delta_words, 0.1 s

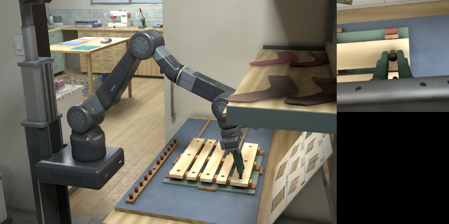R 234 591 1216, 24 97 -8, -30 0 -95, 15. Base. Camera 685, -1 30 95, 100 2 0

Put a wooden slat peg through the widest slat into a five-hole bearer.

R down 4 near 1 tipaway 0 close 15 B500500500
